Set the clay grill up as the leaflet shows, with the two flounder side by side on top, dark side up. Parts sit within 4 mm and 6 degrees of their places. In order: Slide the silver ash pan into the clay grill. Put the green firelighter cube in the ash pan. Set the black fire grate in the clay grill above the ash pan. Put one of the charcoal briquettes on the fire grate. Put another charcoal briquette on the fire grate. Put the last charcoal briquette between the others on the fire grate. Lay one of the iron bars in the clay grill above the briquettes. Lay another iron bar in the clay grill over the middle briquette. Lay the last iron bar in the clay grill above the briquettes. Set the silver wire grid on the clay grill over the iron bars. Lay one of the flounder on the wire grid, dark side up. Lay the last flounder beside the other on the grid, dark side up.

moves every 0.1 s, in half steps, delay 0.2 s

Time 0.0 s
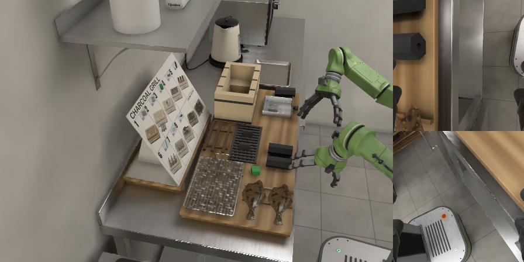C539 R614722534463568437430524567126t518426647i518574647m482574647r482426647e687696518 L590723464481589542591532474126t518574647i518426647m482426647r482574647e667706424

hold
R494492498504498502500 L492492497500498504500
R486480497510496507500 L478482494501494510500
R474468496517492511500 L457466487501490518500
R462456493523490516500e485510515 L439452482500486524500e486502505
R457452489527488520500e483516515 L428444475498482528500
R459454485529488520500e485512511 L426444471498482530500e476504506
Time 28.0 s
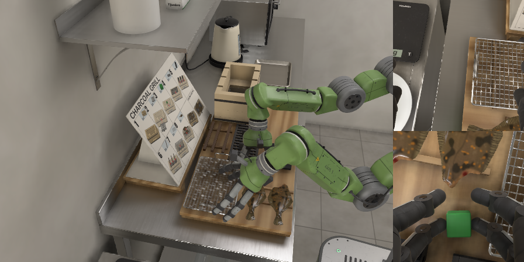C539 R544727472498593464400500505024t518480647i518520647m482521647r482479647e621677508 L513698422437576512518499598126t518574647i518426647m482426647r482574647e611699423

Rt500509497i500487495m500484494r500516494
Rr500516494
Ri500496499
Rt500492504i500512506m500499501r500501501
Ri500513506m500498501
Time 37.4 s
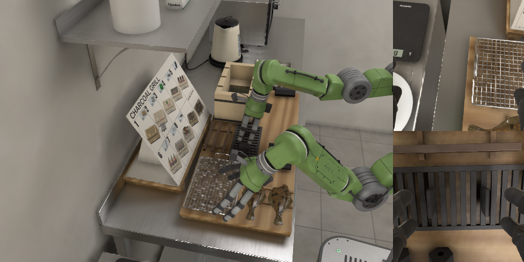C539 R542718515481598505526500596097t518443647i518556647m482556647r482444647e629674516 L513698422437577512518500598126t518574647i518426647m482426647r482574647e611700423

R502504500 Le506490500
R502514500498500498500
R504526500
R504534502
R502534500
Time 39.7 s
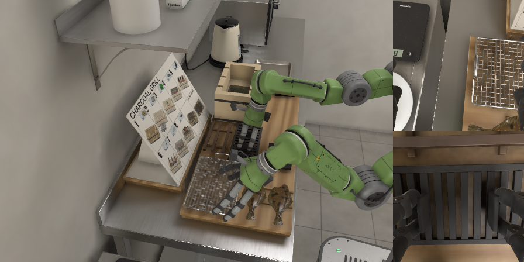C539 R542727515482598505526500596078t518453647i518546647m482546647r482453647e630677516 L513698422437577512518500598126t518574647i518426647m482426647r482574647e612698423

R500444500
R504424500
R504418498
R504420498
R504418494
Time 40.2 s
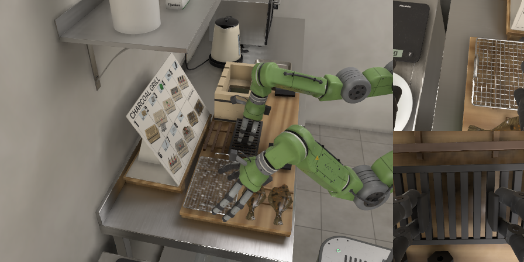C539 R542721515482598505526500596078t518453647i518546647m482546647r482453647e629673516 L513698422437577512518500598126t518574647i518426647m482426647r482574647e612698423

R503410492
R503402492
R502398498e486424499 Le498502500
R504412530e491428513 Le496504500
R503438568e490452531
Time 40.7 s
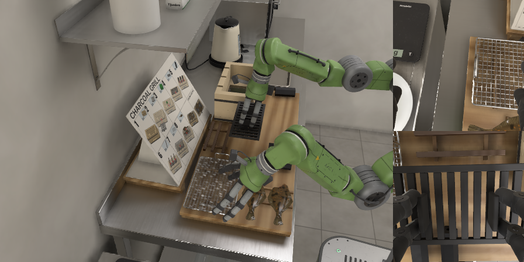C539 R542696513482598505526500596078t518453647i518546647m482546647r482453647e626660515 L513698422437577512518500598126t518574647i518426647m482426647r482574647e612698423

R503466596e489480543
R503484606e491494547
R505500607e493500548
R503504602e495500548
R505508601
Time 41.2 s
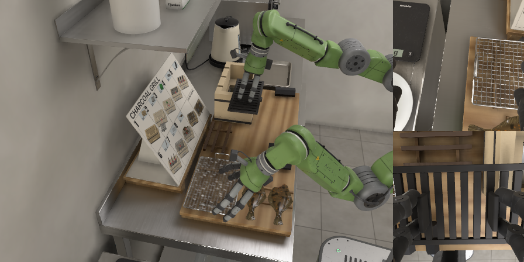C539 R541683528482598505526500596078t518453647i518546647m482546647r482453647e625650524 L513698422437577512518500598126t518574647i518426647m482426647r482574647e612699423

R505508601
R505514601
R503514598
R504514590
R504512581
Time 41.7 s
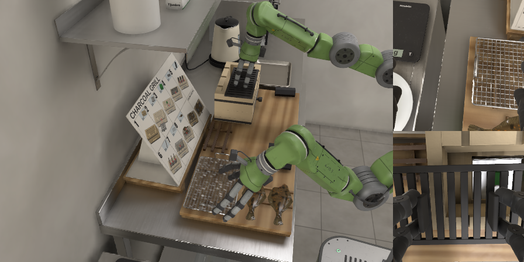C539 R541687559482598504526501597078t518453647i518546647m482546647r482453647e623651537 L513698422437577512518500598126t518574647i518426647m482426647r482574647e611699423

R504508558500502502500
R503502538
R505498516
hold
R504492498
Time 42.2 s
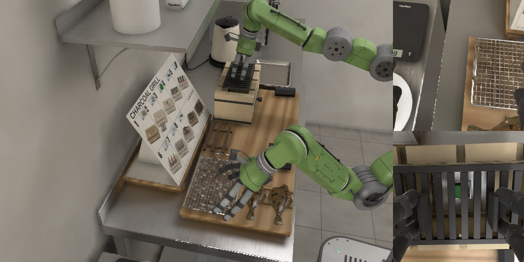C539 R541692578482598504527501596078t518453647i518546647m482546647r482453647e622650546 L513698422437577512518500598126t518574647i518426647m482426647r482574647e611699423

hold
R504494498502500502500
R504500496
R506506494502500504500
R506514496502500504500
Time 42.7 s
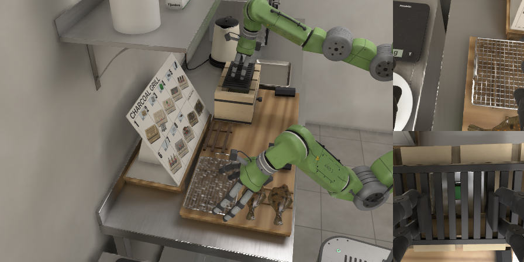C539 R541692579481598505527501596078t518453647i518546647m482546647r482453647e622651547 L513698422437577512518500598126t518574647i518426647m482426647r482574647e611699423

R506518498e500526500 Le498498500
R504524500e500524502
R504534500
R504540498
R504542498
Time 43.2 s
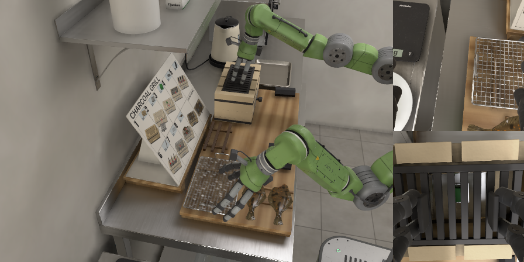C539 R541697578479598506527500596078t518453647i518546647m482546647r482453647e623657546 L513698422437577512518500598126t518574647i518426647m482426647r482574647e611699423

R504540498
R504534498
R504526498
R504522498t500518499i500473497m500474497r500528497
Rt500506500i500491500m500491500r500510500
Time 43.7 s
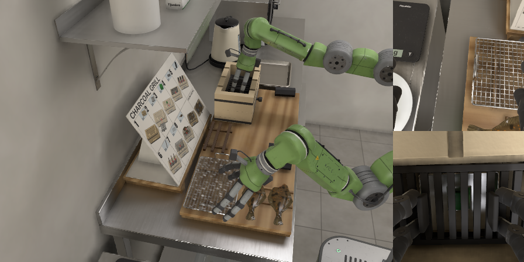C539 R541709578479598506527500596078t518453647i518546647m482546647r482453647e625663545 L513698422437577512518500598126t518574647i518426647m482426647r482574647e611699423

R504498500t500499500i500501500m500501500r500499500
Rt500499500i500501500m500501500r500499500
Rt500498500i500501500m500501500r500498500
Rt500498500i500502500m500502500r500498500
Rt500495500i500505500m500506500r500495500
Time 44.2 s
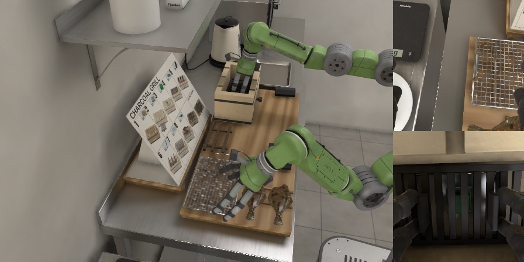C539 R541712578479598506527500596082t518451647i518549647m482548647r482451647e625665545 L513698422437577512518500598126t518574647i518426647m482426647r482574647e611699423

Rt500495500i500506500m500507500r500494500
Rm500505500r500496500
hold
hold
hold
hold
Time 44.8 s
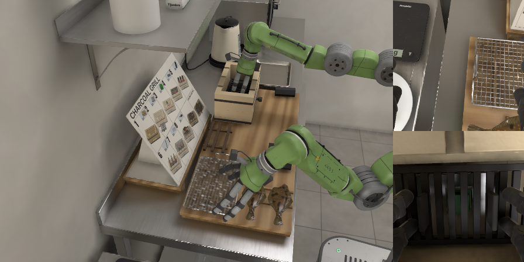C539 R541712578479598506527500596094t518445647i518555647m482555647r482445647e625665545 L513698422437577512518500598126t518574647i518426647m482426647r482574647e611699423

hold
R502486500
R502470500t500504500i500499500m500498500r500502500
R502452500t500510500i500493500m500492500r500507500
R504440498t500512500i500490500m500489500r500511500
R504426498i500490500m500489500r500511500
R504422498i500489500m500489500r500511500
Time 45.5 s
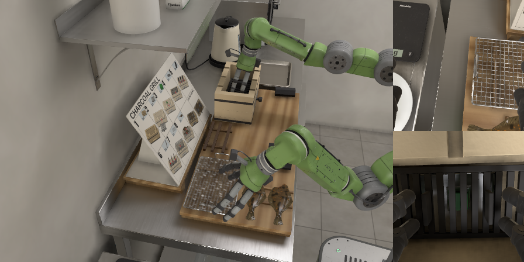C539 R541707578479598506527500596088t518449647i518553647m482553647r482447647e624662545 L513698422437577512518500598126t518574647i518426647m482426647r482574647e611699423

R502434500t500503500i500489500m500488500r500511500
R502454500t500504500i500489500m500488500r500512500
R504476500t500506500i500490500m500495500r500506500
Rt500510500i500494500m500495500r500505500
Rt500503499i500496499m500495499r500505499
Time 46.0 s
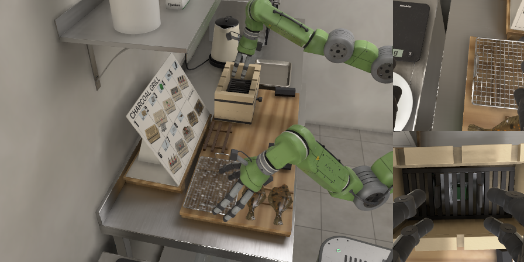C539 R541690578479598506527500596062t518459647i518536647m482535647r482464647e623651546 L513698422437577512518500598126t518574647i518426647m482426647r482574647e611699423

Rt500510498i500483496m500481496r500519496
Rt500504500i500499500m500499500r500502500 B501500501
Rt500510499i500490498m500491498r500509498 B507501511
Rt500500501i500507501m500508501r500492501 B517503528
R496502500m500506501r500494501 B525504541
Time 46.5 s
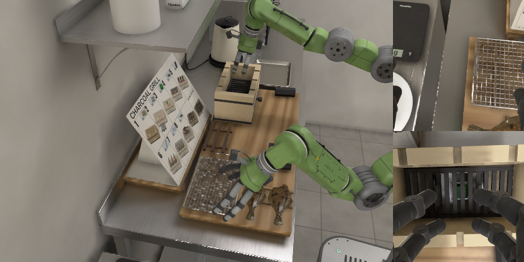C539 R541689578479598506527500596038t518470646i518523645m482522645r482477645e623651546 L513698422437577512518500598126t518574647i518426647m482426647r482574647e611699423

B526504542
B520503530
hold
hold
hold
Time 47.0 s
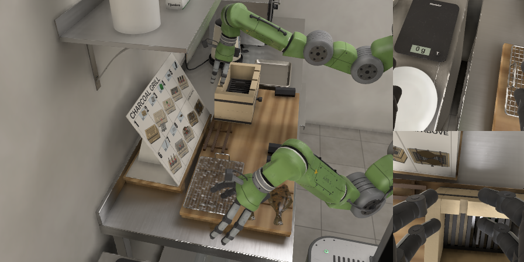C539 R516690562479598503515500599042t518471647i518529646m482529646r482471646e602651540 L507699403436577504506500600126t518574647i518426647m482426647r482574647e606699417

hold
hold
hold
hold
hold
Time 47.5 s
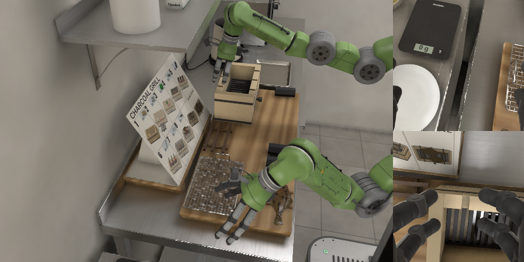C539 R520688562478597503515500599042t518471647i518529646m482529646r482471647e603651540 L511697403435576504506500600126t518574647i518426647m482426647r482574647e607699416

hold
hold
R524494506502500504500
R537496511506502506500
R557496516509502511500 L498502502
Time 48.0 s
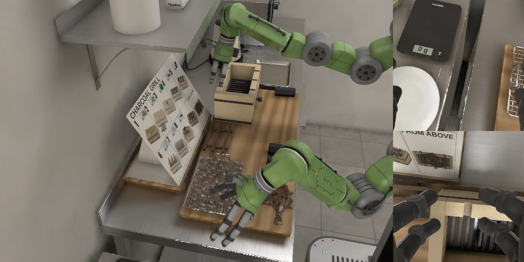C539 R517689562479598503515500599042t518471647i518529646m482529646r482471647e602651540 L509698403436577504506500600126t518574647i518426647m482426647r482574647e606699416

R575492521513504513500
R592490526515504513500
R604492529515506513500
R610496530515506511500e587560484 Le498498500
R610502530516508507500e581558484 Le498496500
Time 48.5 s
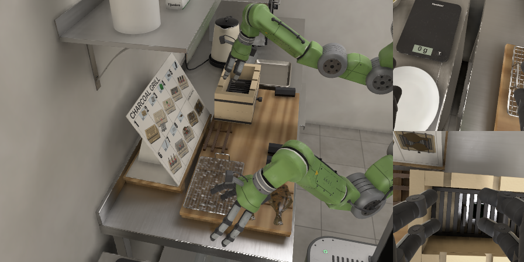C539 R533687567468594513518492598042t518471647i518529646m482529646r482471647e619663537 L508698403436577504506500600126t518574647i518426647m482426647r482574647e606699416

R604510529516508501500
R602518531516508497500
R600528531517508491500
R598536529517508485500 L502498500
R592546526516508477500
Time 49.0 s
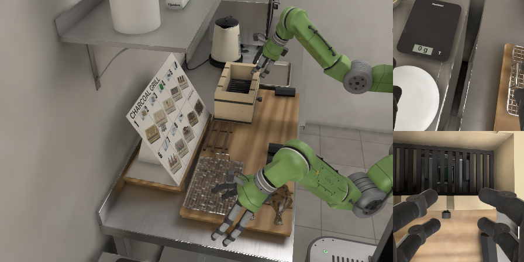C539 R562688575464589529525479595042t518471647i518529646m482529646r482471647e642678532 L509698403436577504506500600126t518574647i518426647m482426647r482574647e606699417

R587556524514508471500
R573562523512508467500e519530491 Le500498500
R559564518510506465500
R545558515508504465500
R535552510506502468500
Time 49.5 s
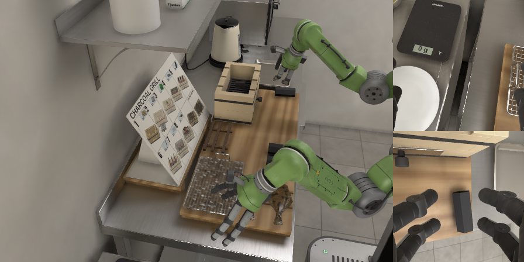C539 R584699581481589542525463589042t518471647i518529646m482529646r482471647e655686528 L509698403436577504506500600126t518574647i518426647m482426647r482574647e606699417

R526538506504500476500
R518524503501500484500
R508512503
R504504500
hold
